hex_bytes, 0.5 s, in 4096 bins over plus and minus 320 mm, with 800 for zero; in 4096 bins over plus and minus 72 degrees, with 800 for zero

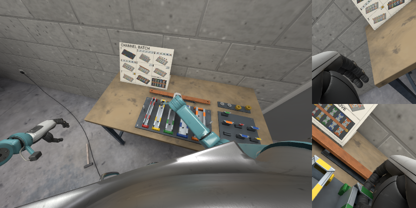R 133 607 429, 2 99 13, 35 -13 93, 0, tips 18 40 106, 19 55 107, 7 44 66. L -460 502 179, 0 99 14, -1 14 -99, 50, tips 15 -15 125, 21 -79 126, 4 -79 125. Base. Head -15 55. Camera 639, 0 82 57, 100 0 0

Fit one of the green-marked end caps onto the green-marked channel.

8008008117F9802800FE6800800800800800800800800800800800800800800800794800800800800800800800800800800800800800800
